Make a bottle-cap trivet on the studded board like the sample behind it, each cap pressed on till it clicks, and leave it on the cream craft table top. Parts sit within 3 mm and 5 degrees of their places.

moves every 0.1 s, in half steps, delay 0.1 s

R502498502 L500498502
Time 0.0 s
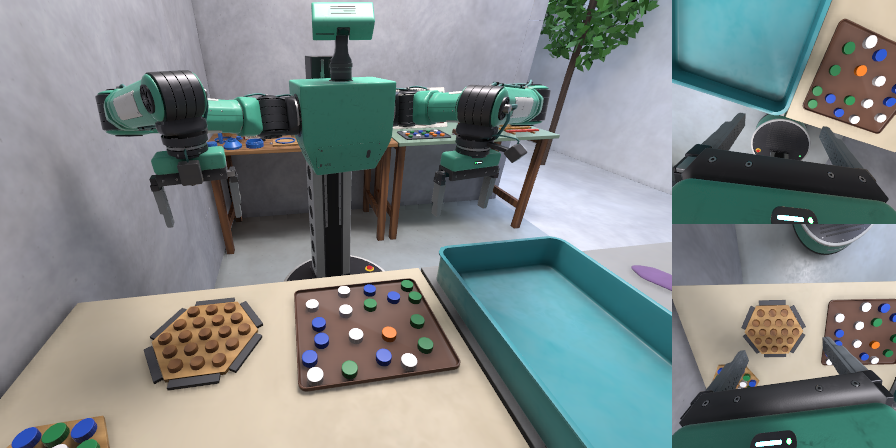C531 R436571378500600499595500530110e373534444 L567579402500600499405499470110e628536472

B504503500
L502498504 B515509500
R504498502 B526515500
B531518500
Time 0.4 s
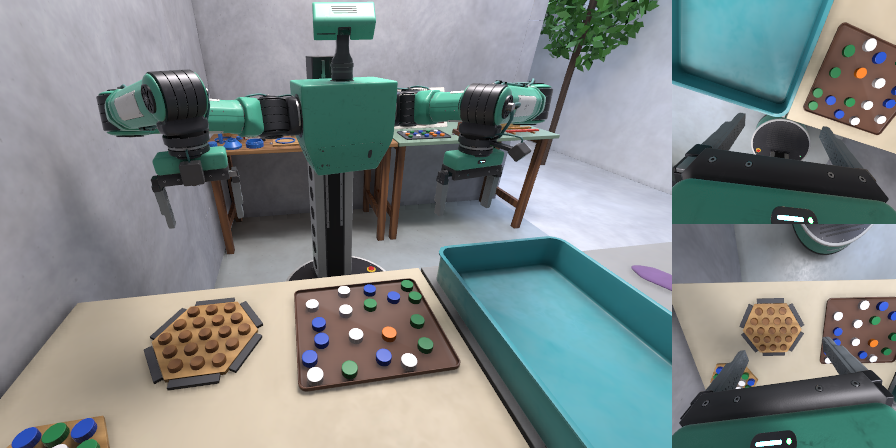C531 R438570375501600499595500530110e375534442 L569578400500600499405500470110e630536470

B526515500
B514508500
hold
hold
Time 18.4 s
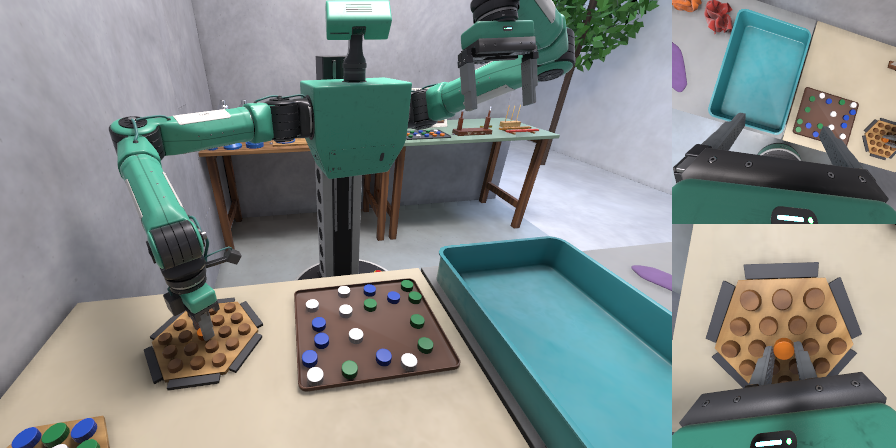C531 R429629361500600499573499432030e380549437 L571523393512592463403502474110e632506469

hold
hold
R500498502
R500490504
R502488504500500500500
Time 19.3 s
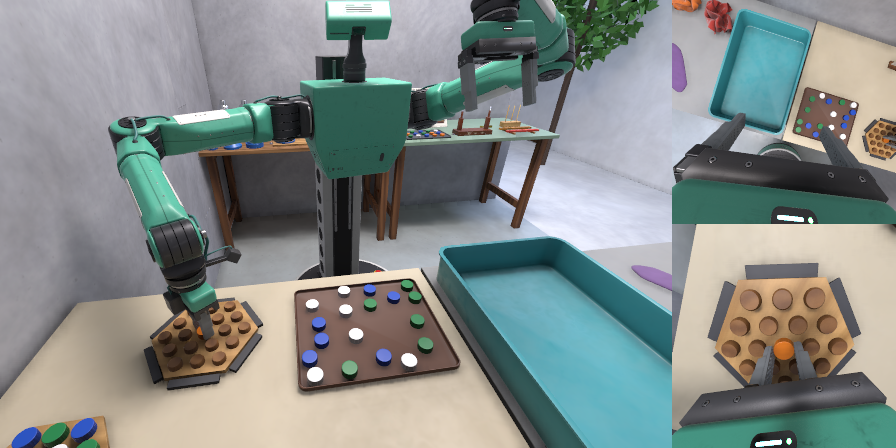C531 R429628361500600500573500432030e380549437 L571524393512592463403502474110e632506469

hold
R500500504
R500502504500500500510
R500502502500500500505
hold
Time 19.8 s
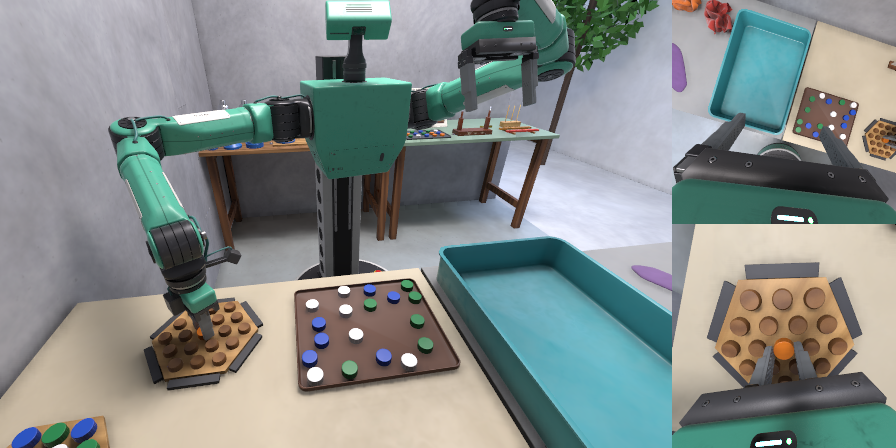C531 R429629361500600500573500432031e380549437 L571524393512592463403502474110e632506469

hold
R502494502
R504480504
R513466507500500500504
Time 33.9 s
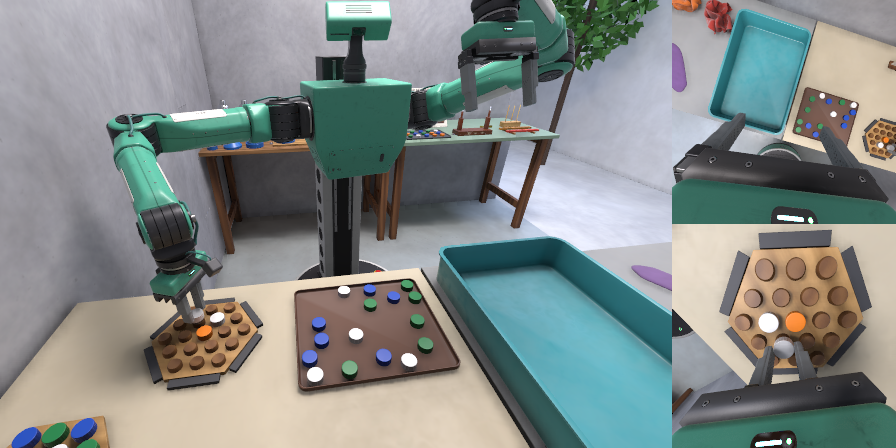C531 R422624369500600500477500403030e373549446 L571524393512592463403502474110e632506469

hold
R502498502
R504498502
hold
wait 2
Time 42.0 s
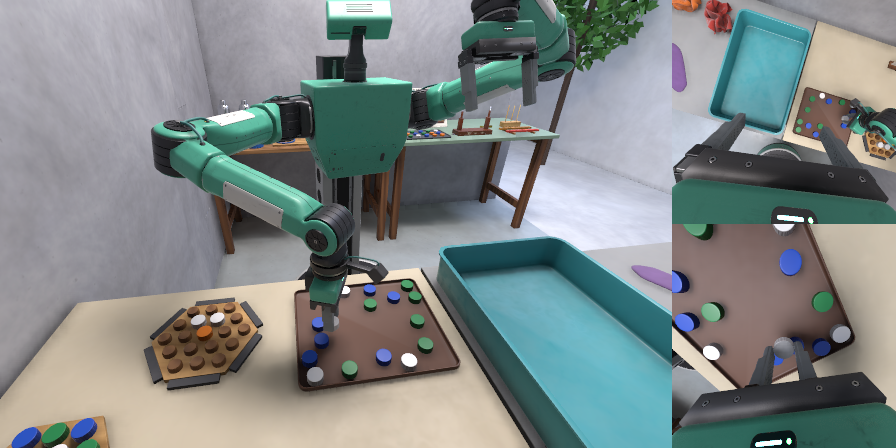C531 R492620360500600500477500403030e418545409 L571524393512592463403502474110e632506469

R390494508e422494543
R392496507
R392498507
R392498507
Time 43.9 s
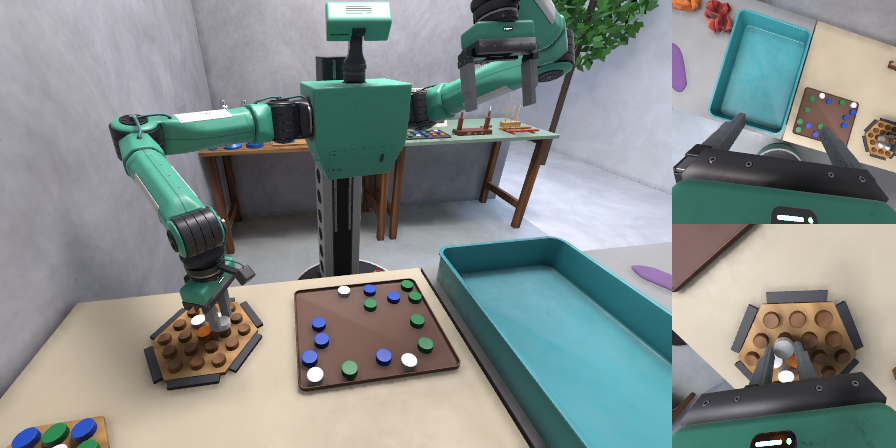C531 R438624363500600500477500403030e382547434 L571524393512592463403502474110e632506469

hold
R500506500
R502514500
R502518500
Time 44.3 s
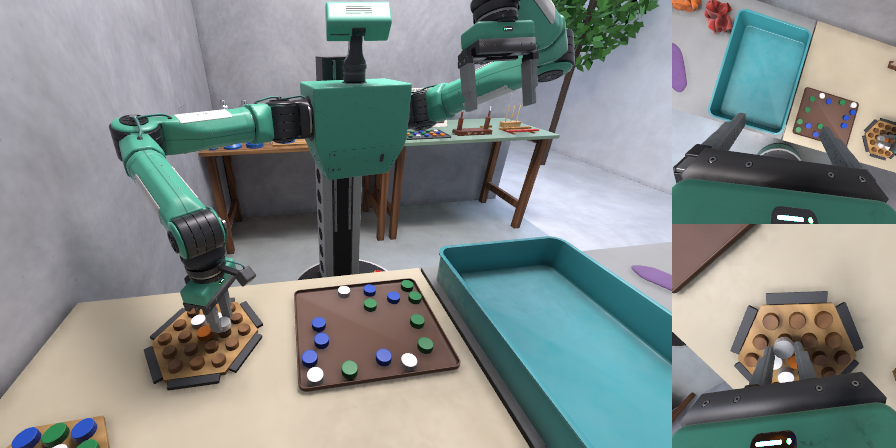C531 R438625363500600500477500403030e382547434 L571524393512592463403502474110e632506469

R500516502
R500516502
R500514502
R502510502
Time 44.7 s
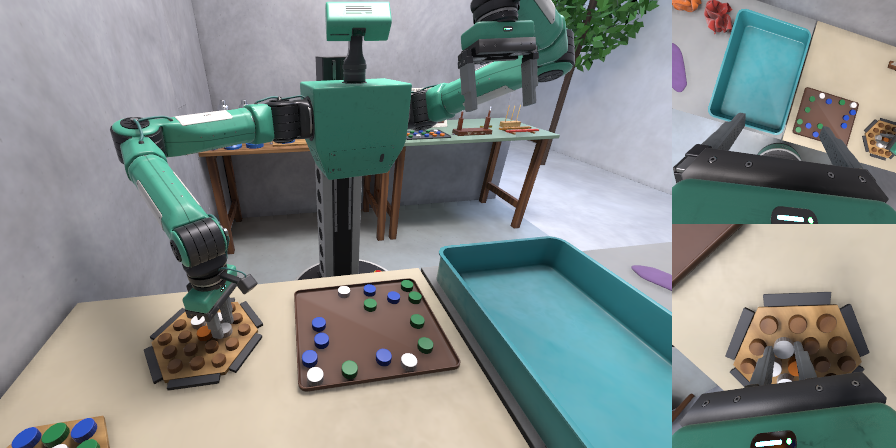C531 R438628362500600500477500403030e383548433 L571524393512592463403502474110e632506469

R502510504
hold
hold
R500500504
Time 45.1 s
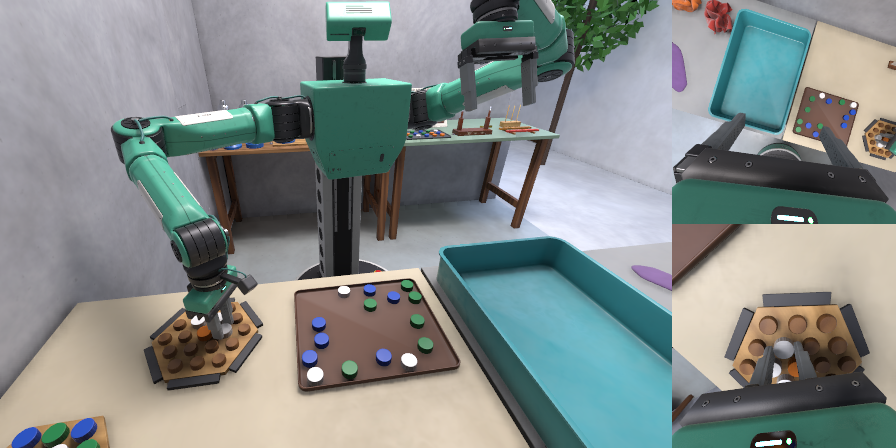C531 R438629362500600500477500403030e383548433 L571524393512592463403502474110e631506469

R500490504
hold
R502490502
R502492502
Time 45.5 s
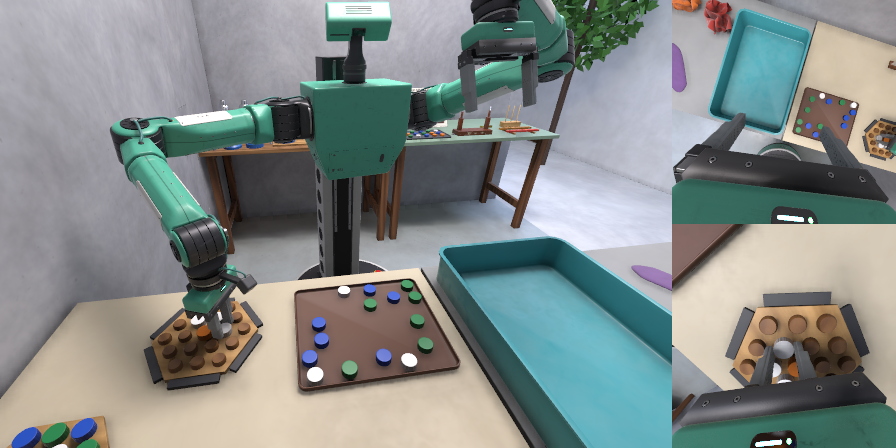C531 R438628362500600500477500403030e383548433 L571524393512592463403502474110e631506469

hold
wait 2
R502498502
R502502502498500500510
R502502502498500500505
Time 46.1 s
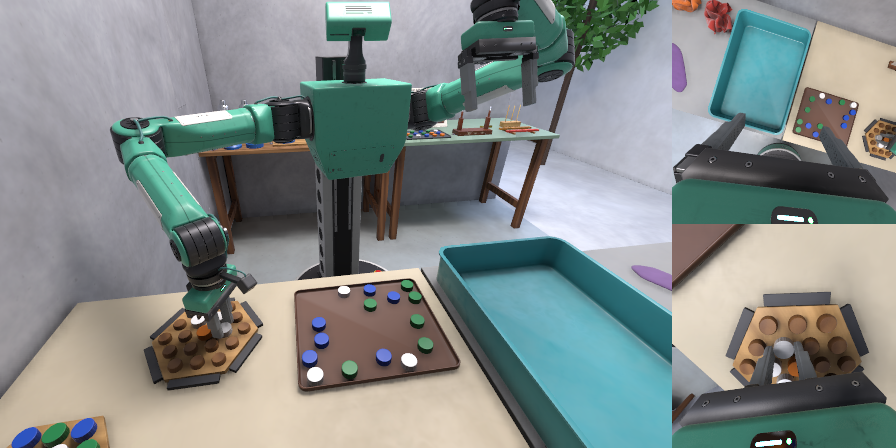C531 R438628362500600500477500403030e383548433 L571524393512592463403502474110e632506469

R500500502500500500500
hold
R500496504
R505482506
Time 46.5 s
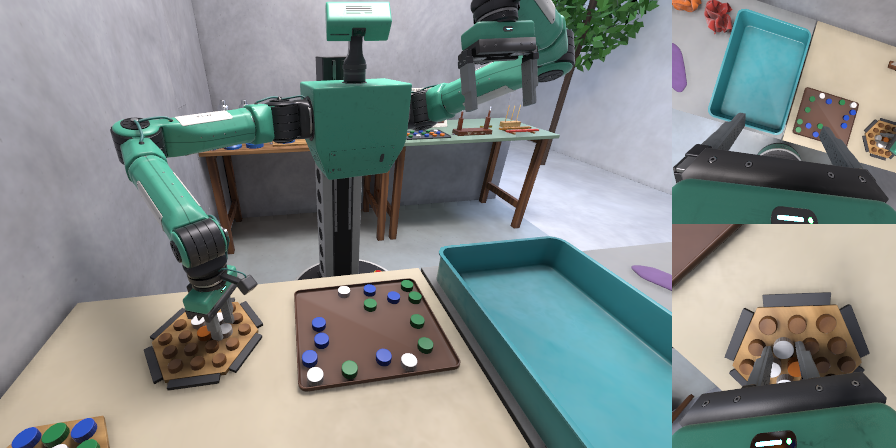C531 R438628362500600500477500403035e383549433 L571524393512592463403502474110e632506469

R513466509500500500505
R538460520500494500500
R564464531500486500500e518482482
R587474541500482500500
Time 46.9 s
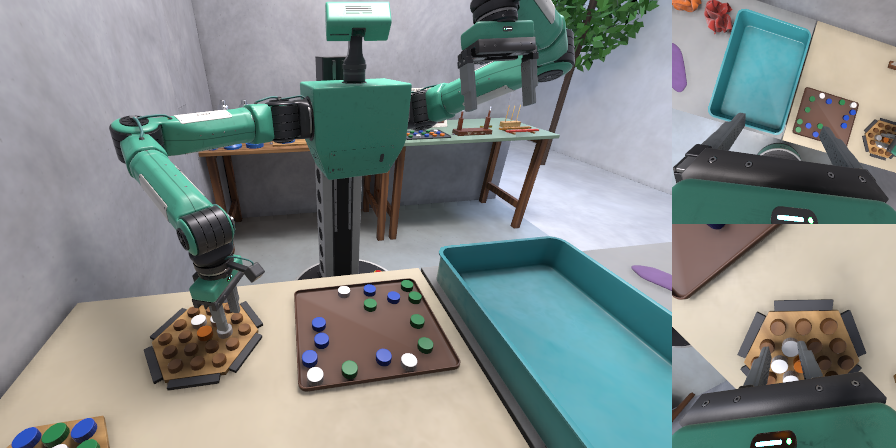C531 R444623365500600500480500402040e383547433 L571524393512592463403502474110e632506469

R598482548500482500500
R602492551500484500500
R604496551500484500500
R604498551500482500500
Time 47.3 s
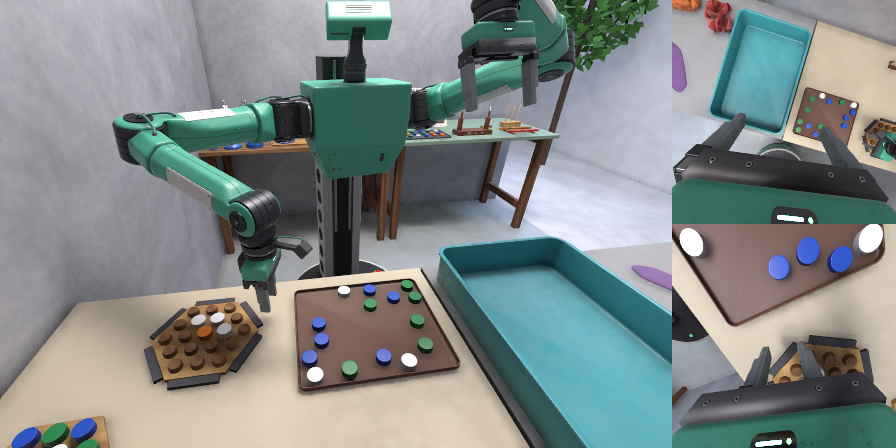C531 R464620374500600499492499400040e388545428 L571524393512592463404502474110e632506469

R604498551500482500500e561492453
R604500551500482500500
R600502550500484500500
R593508546502484500500
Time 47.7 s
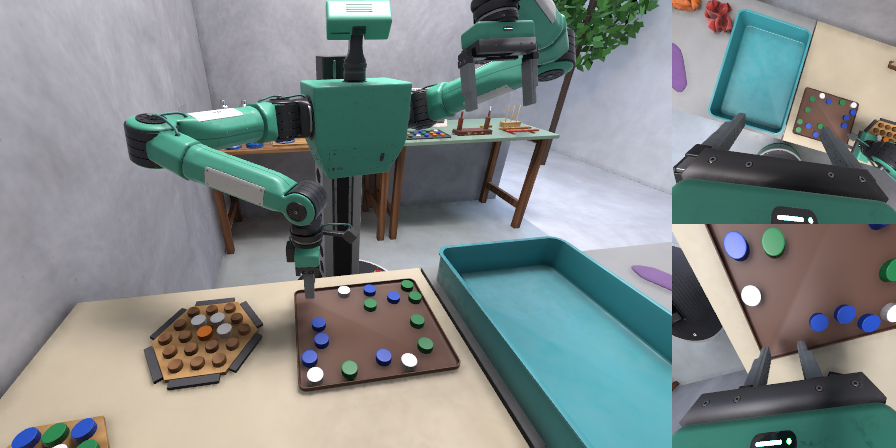C531 R486620384499600499506499400040e400544418 L571524393512592463404502474110e632506469

R580510538500484500500
R560518530500490498500
R539520522500496498500
R519518512e523506489
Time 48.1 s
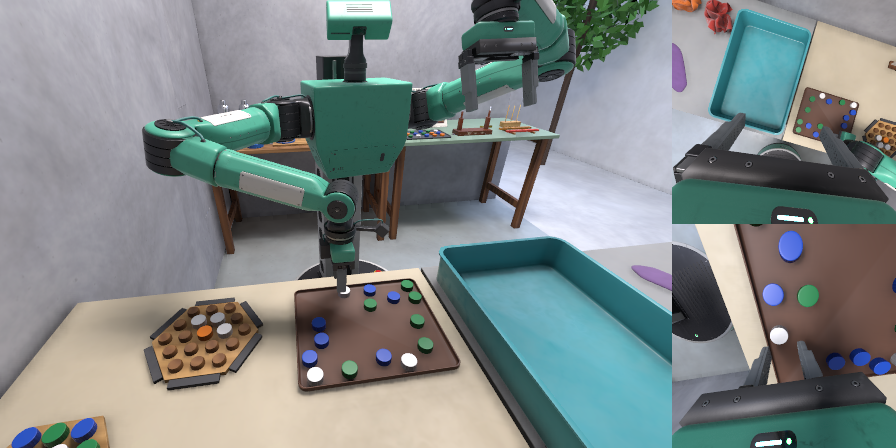C531 R501623391500600500514500401040e413545411 L571524393512592463403502474110e632506469

R507512505
R500506502
hold
hold
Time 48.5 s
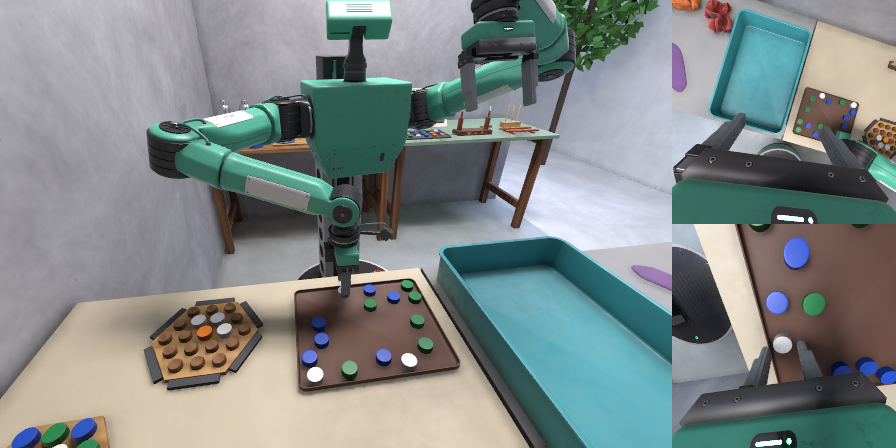C531 R503626392500600500514500401040e415546410 L571524393512592463403502474110e632506469

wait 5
R500506504
R503514506
R503518506
R502514502
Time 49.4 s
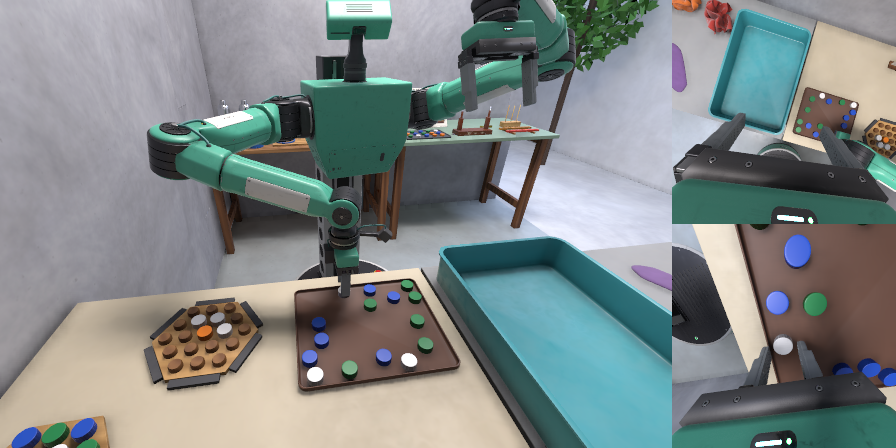C531 R503628392500600500515500401040e415547410 L571524393512592463403502474110e632506469

R500508502
hold
hold
R500498502500500500461
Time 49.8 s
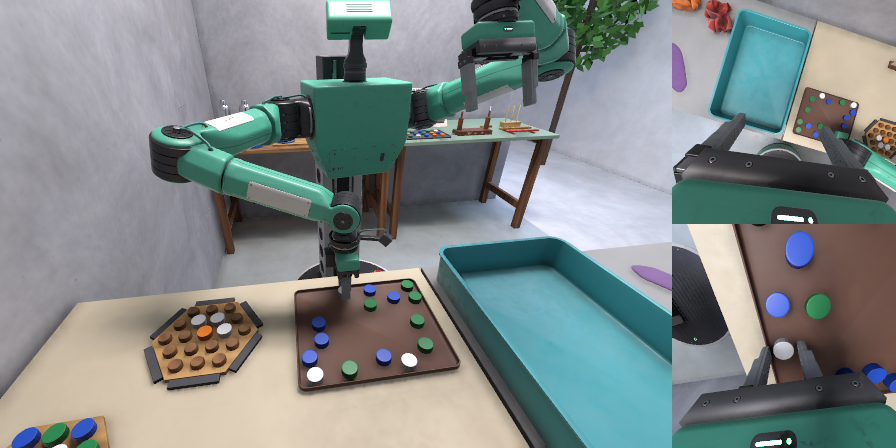C531 R503630392500600500515500401040e416548410 L571524393512592463403502474110e632506469

hold
hold
hold
R498496502
R496482500
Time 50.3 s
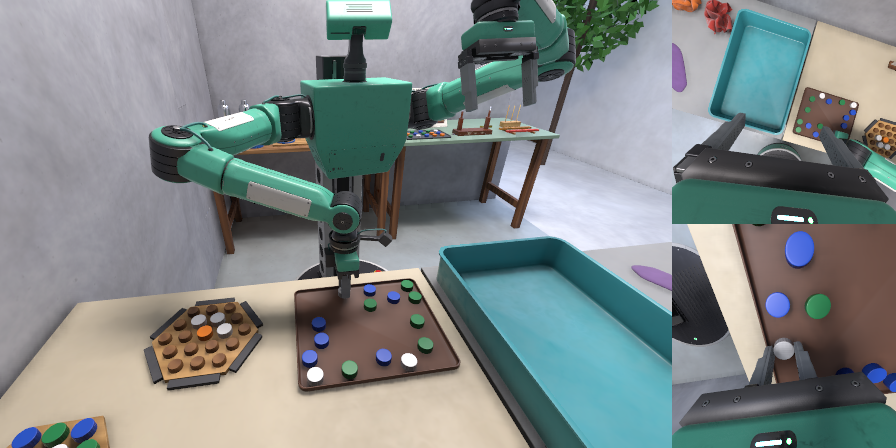C531 R503630392500600500515500401030e416548410 L571524393512592463403502474110e632506469

R487466495500498500500
R464460488500494500500
R439462478500490500500
R418470468500488500500
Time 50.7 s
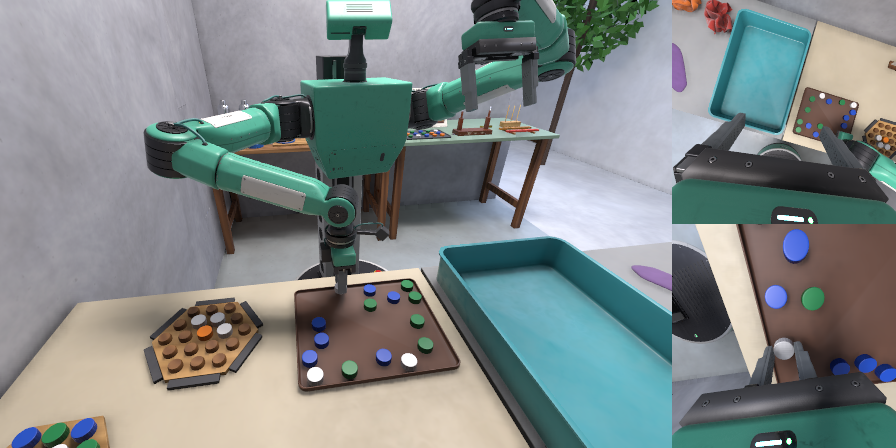C531 R499625391500600500516500401030e412546412 L571524393512592463403502474110e632506469

R408478464500486500500e436490539
R405488462500486500500e438494541
R403492462500488502500e444498540
R404496464500488502500e450502540
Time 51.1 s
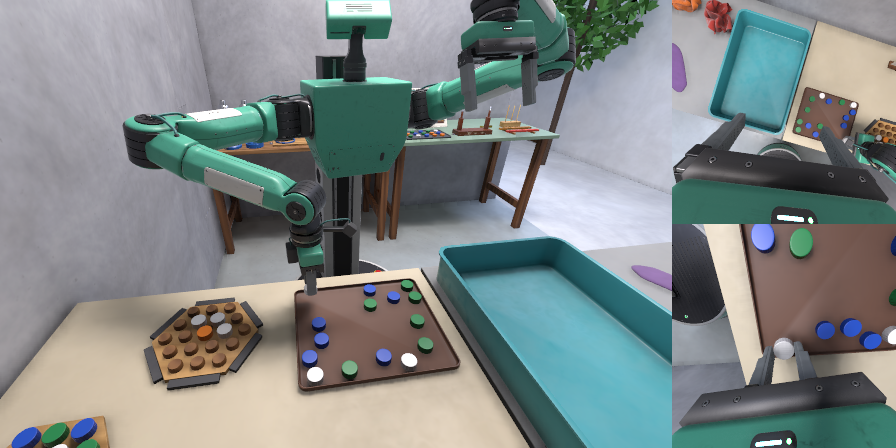C531 R481620384501600500526500403030e398544420 L571524393512592463403502474110e632506469

R403496462500488500500
R401496462500488500500
R403496462498486500500
R406498464498486502500
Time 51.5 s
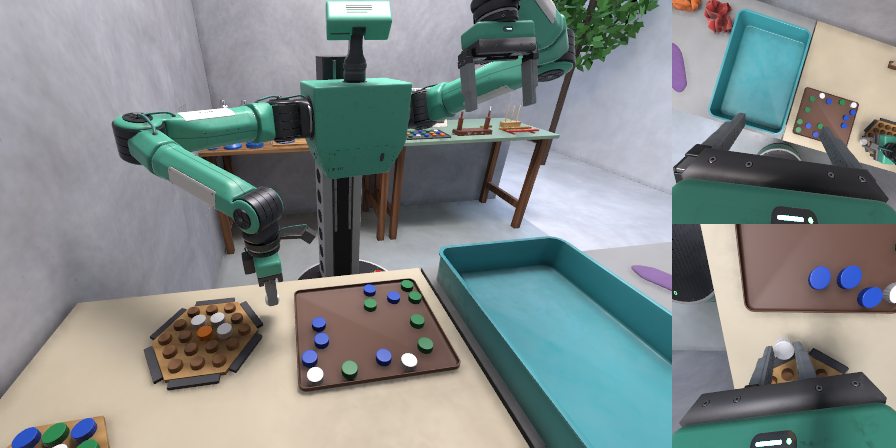C531 R460620375501600501534500406030e387545430 L571524393512592463403502474110e632506469

R406498464498488502500
R403500462500488500500e478500524
R405500462500488500500
R410502465498488500500
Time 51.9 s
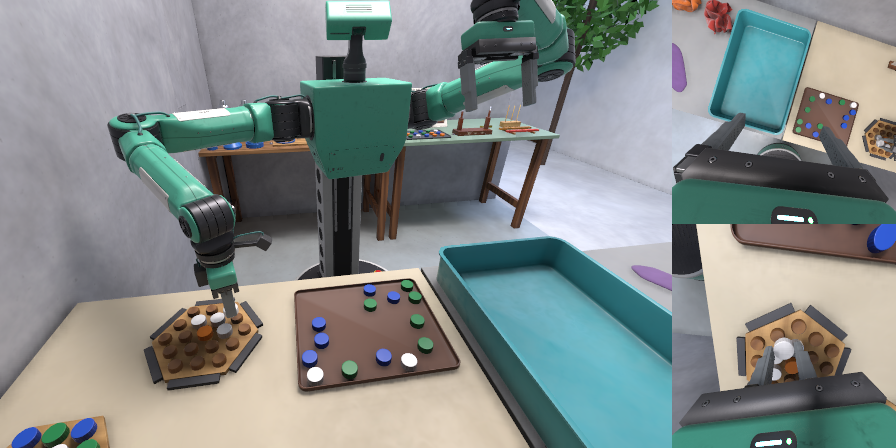C531 R439620367500600500543500410030e380546437 L571524393512592463403502474110e632506469

R420506470498488502500
R437508477
R456508483
R477510492
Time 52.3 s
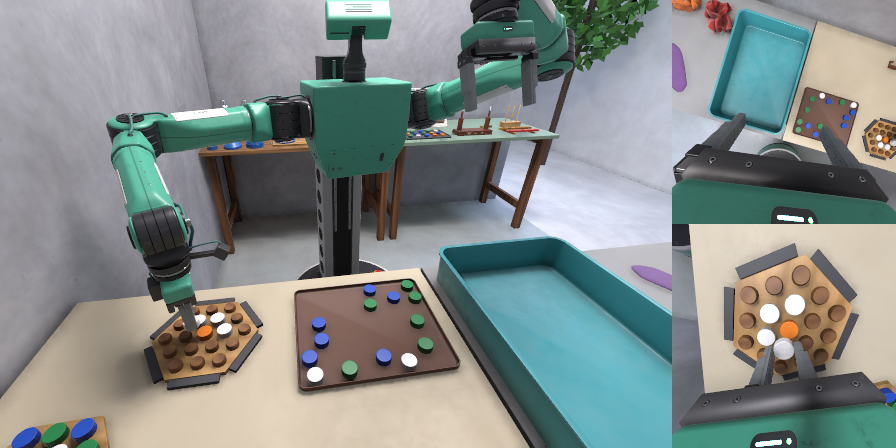C531 R422622361500600500550500413030e377547440 L571524393512592463403502474110e632506469

R492508499500498500500
R498504502
hold
hold
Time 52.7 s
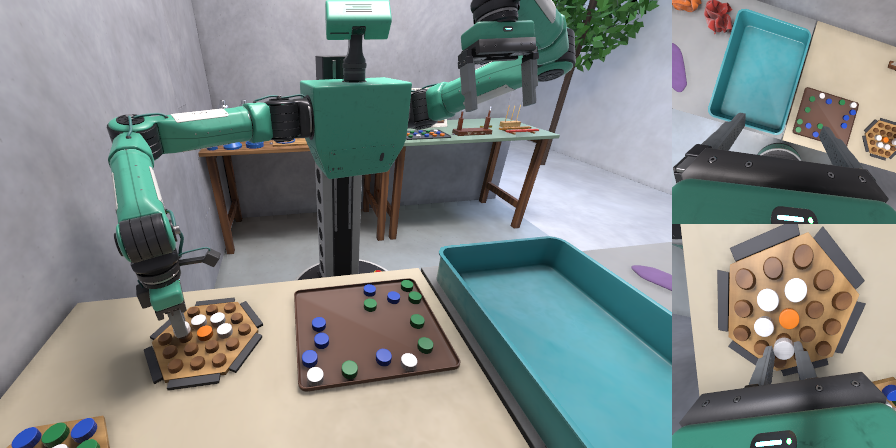C531 R418624359500600500551500414030e377548440 L571524393512592463403502474110e632506469

hold
hold
hold
R502496502
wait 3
R502504504
R502512504
R502516504
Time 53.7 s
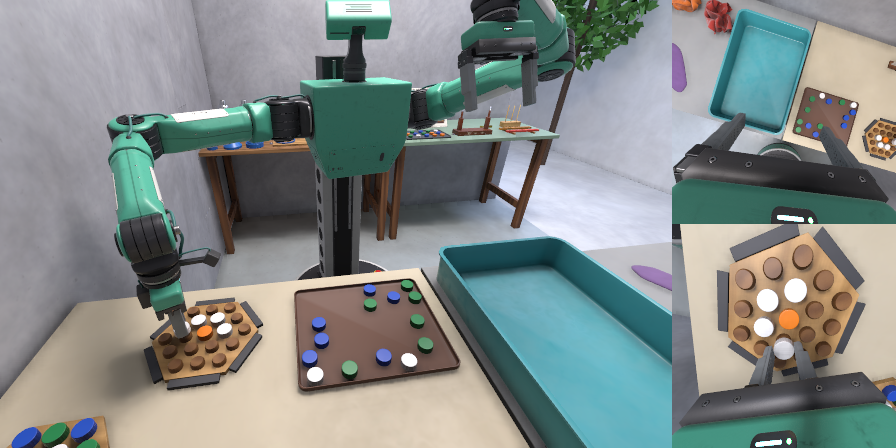C531 R419624359500600500551500414030e377548440 L571524393512592463403502474110e632506469

R500516502
R500516502
R500514502
R502510502
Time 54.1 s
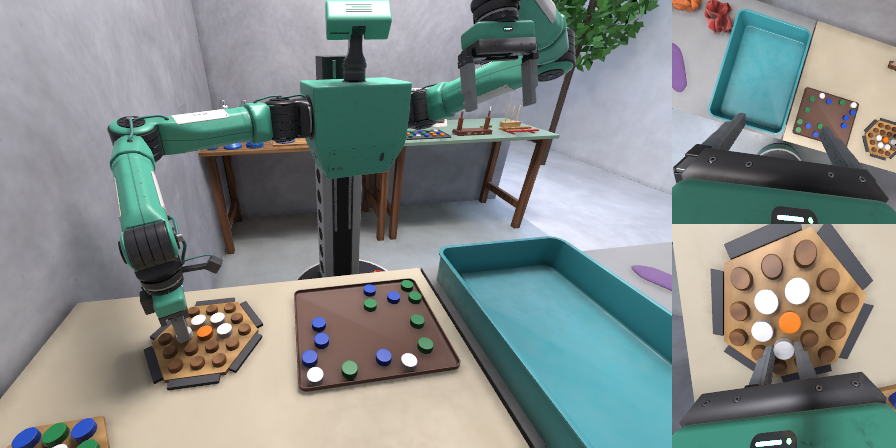C531 R419628359500600500551500414030e377549439 L571524393512592463403502474110e632506469

R502510502
hold
R500510502
hold
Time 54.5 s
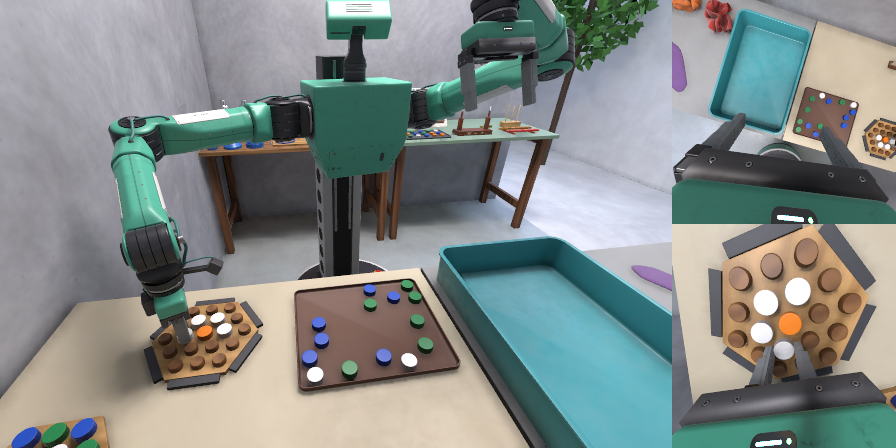C531 R419629360500600500551500414030e378549439 L571524393512592463403502474110e632506469

hold
R500498502
R500490502
R500488502
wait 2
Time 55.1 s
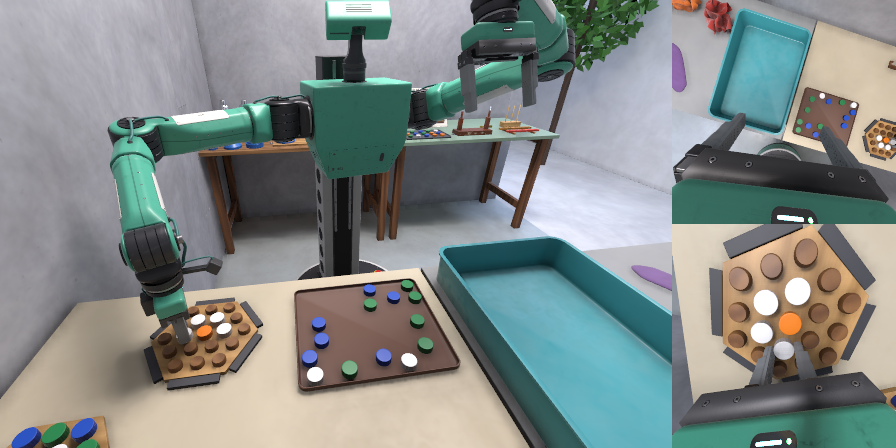C531 R419628360500600501551501414030e377549439 L571524392512592463403502474110e632506469

hold
hold
hold
R502500502
R502502502498500500510
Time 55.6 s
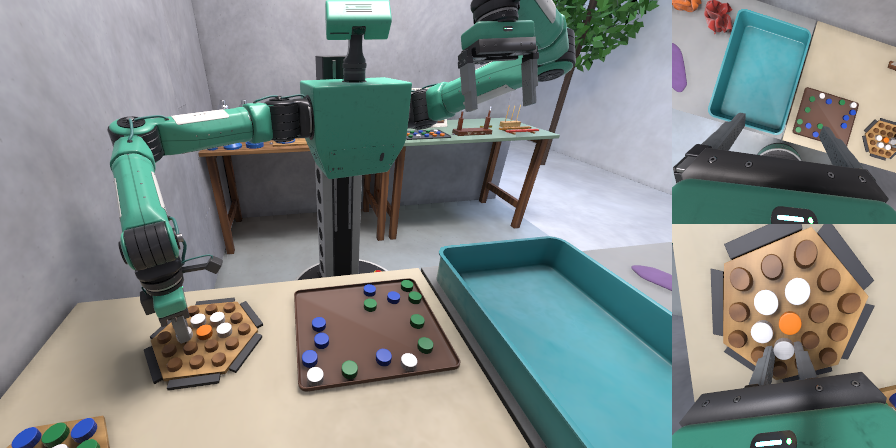C531 R419628360500600500551501414030e377549440 L571524393512592463403502474110e632506469

R502502502498500500505
hold
hold
R500494502
R504482502e505490493 Le498504496
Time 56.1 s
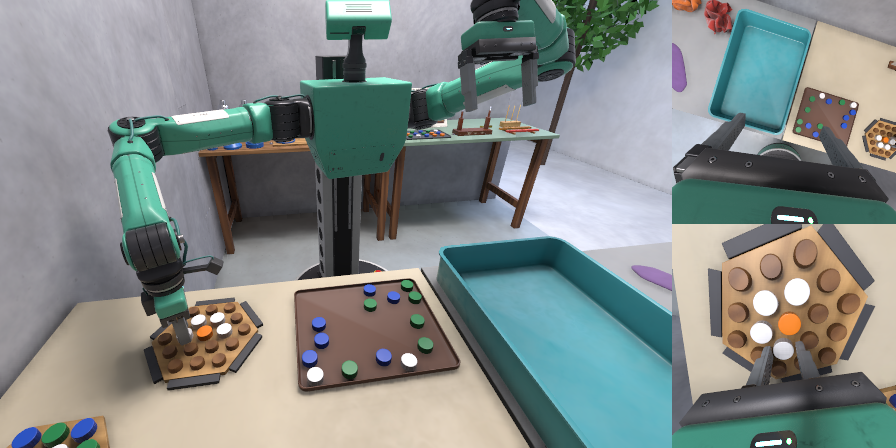C531 R419628359500600500551500414035e377549440 L571524393512592463403502474110e632506469

R514466499500504500504
R537462490500516500500
R561466483500528500500
R574474478500536500500
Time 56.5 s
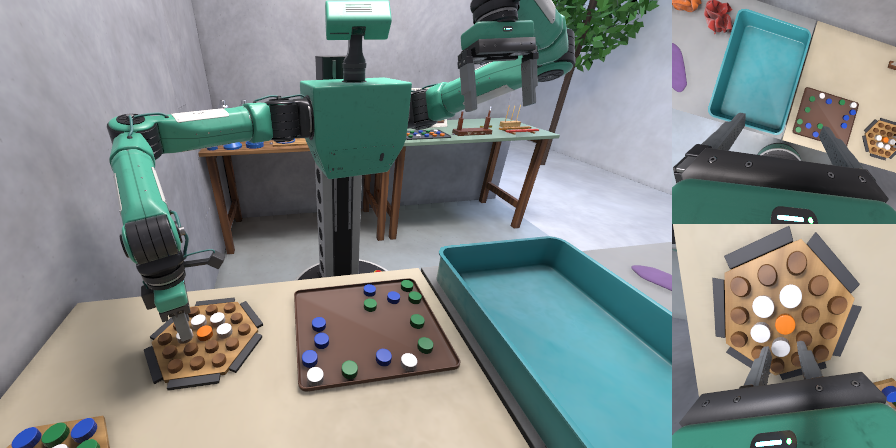C531 R422623358500600500546500411039e379547438 L571524393512592463403502474110e632506469

R578482478500538500500
R578490478500538500500
R578494478500538500500
R578496478500538500500
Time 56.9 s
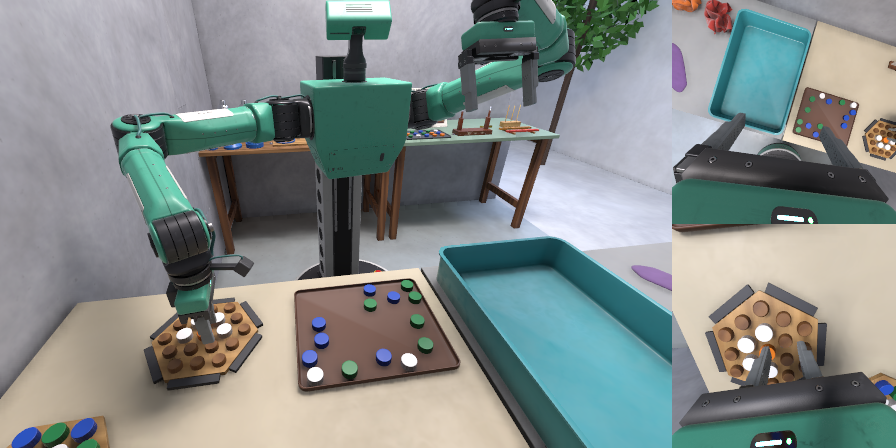C531 R438620353500600500521500402039e387546429 L571524393512592463404502474110e632506469

R578496478500536500500e559490453
R578498476498536500500e563490453
R578496476498538500500e566496455
R578498478500538500500e568504457
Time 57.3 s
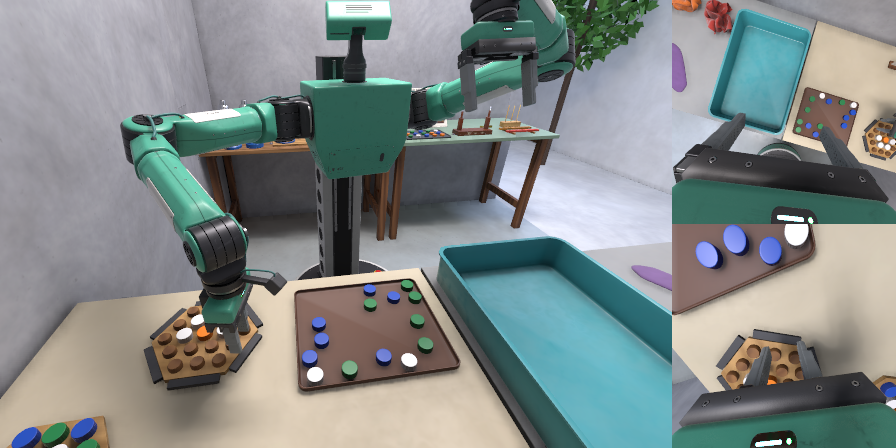C531 R454620347500600500494500400039e399544420 L571524393512592463403502474110e632506469

R578498478500538500500
R578500478498538500500
R576504478498536500500
R578506478500536500500
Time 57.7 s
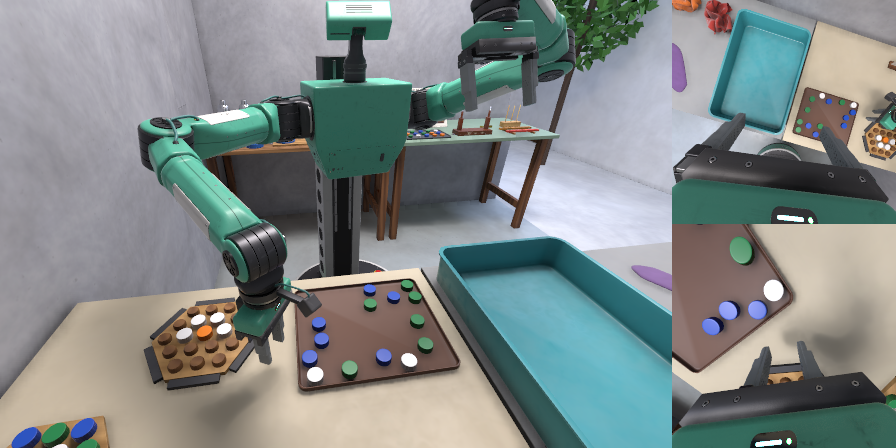C531 R471620342500600500466500406039e412545412 L571524393512592463403502474110e632506469

R574510478500534500500
R559516484498522500500
R539520490
R520516496
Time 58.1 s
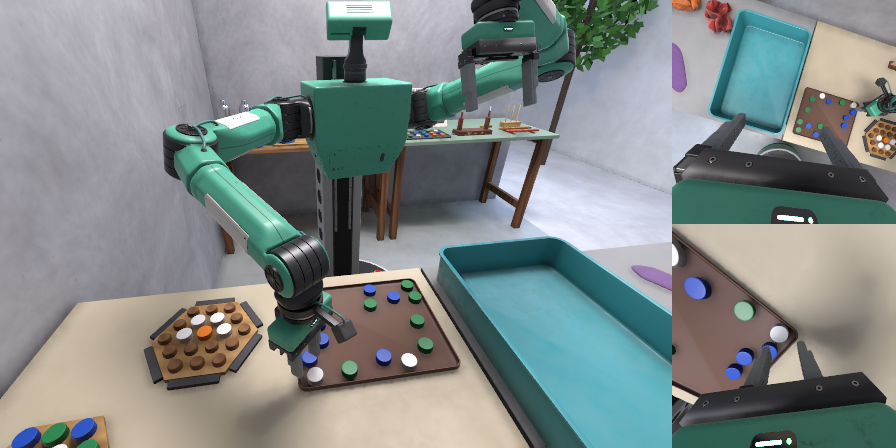C531 R485623337500600500446500416039e426547406 L571524393512592463403502474110e632506469

R508512499500500500500
hold
hold
hold
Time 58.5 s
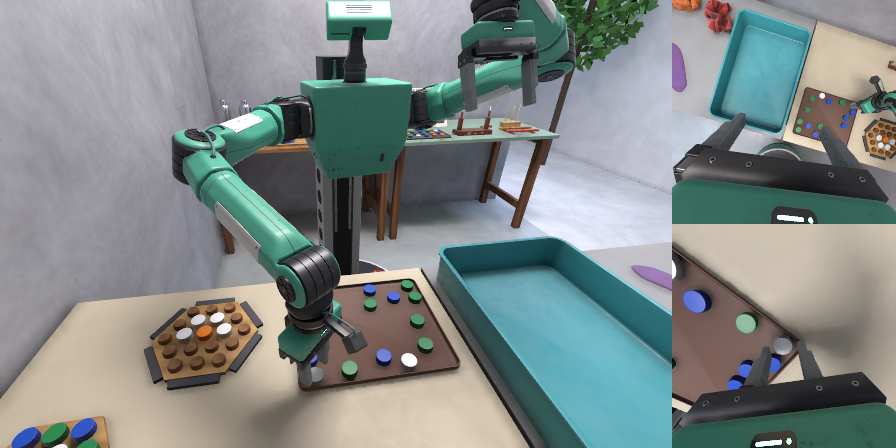C531 R488626336500600500445500416039e429549405 L571524393512592463403502474110e632506469

R500506504
R503514506
R503518506
R500514504
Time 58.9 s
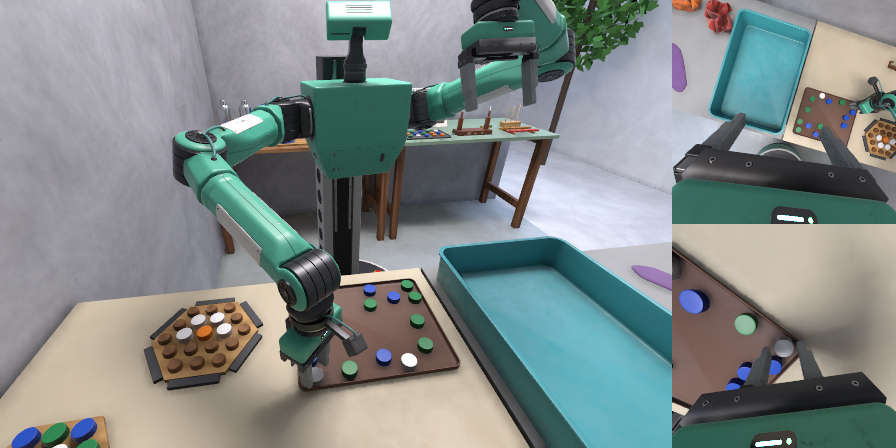C531 R488628336500600500445500416039e429550405 L571524393512592463403502474110e632506469

hold
R500502502
R500498502498500500461
hold
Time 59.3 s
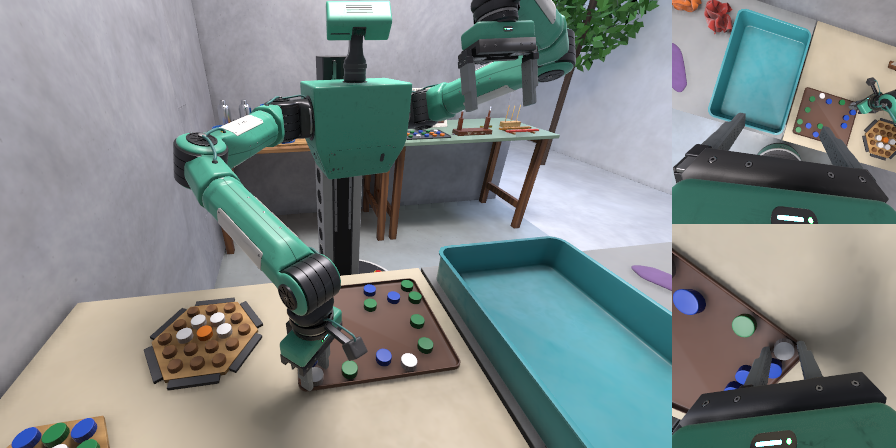C531 R488630337500600500445500416038e429551405 L571524393512592463403502474110e632506469

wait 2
R500494502
R498480502
R490466505500502500500
R465456512500512500500
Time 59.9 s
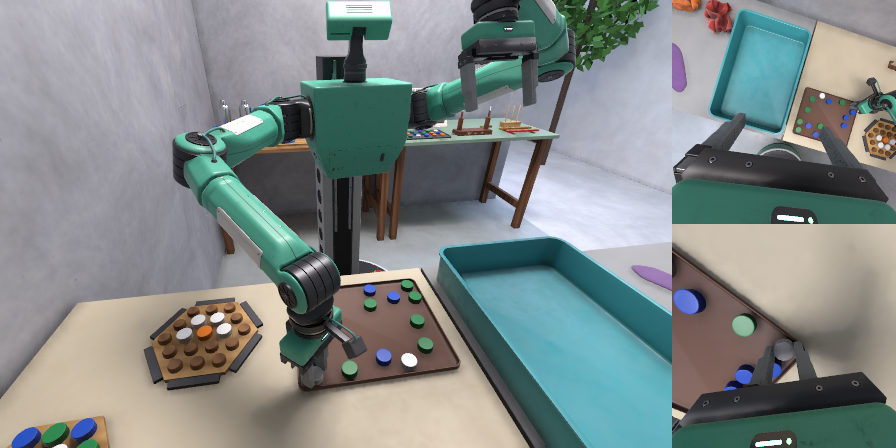C531 R488629336500600500445500416030e429550405 L571524393512592463403502474110e632506469

R437458517500526500500
R416468521500532500500
R408480524502532500500
R404490526502532500500e431490533
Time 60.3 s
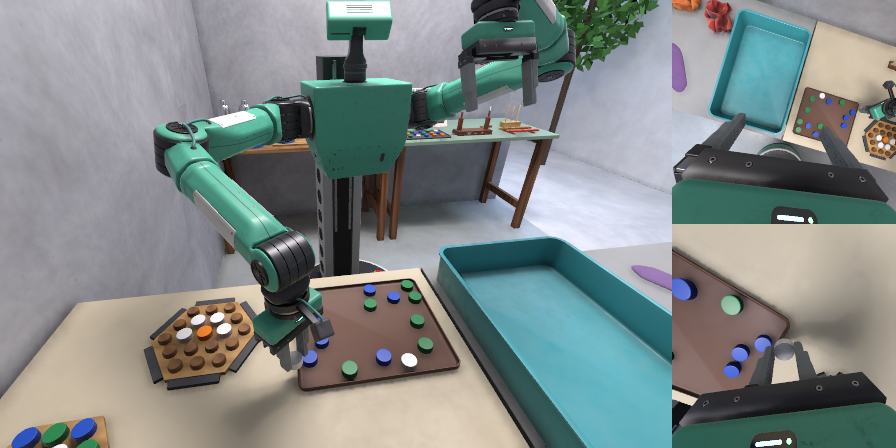C531 R476621339500600499433499425030e417546409 L571524393512592463403502474110e632506469

R404492524500532500500
R402494525500532500500
R404496526500532500500
R406498526500532502500
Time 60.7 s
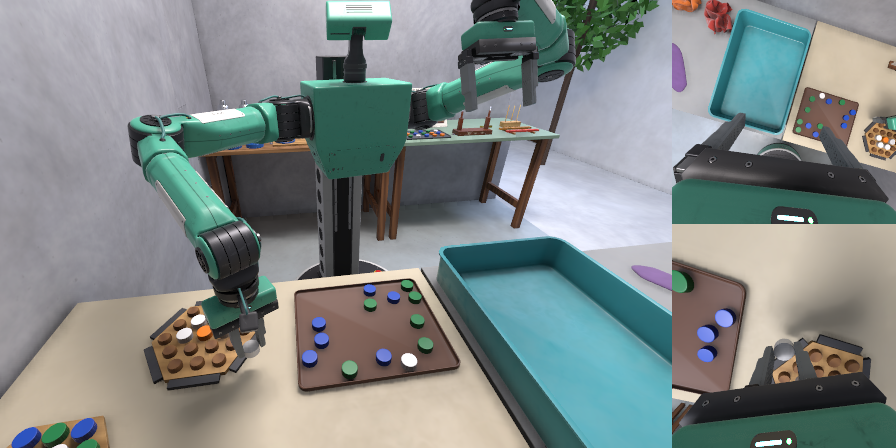C531 R456620344500600499418500443030e401544418 L571524393512592463403502474110e632506469

R406500524500532502500
R408504524500532500500
R418506523502530500500
R434508519502518502500e473500527
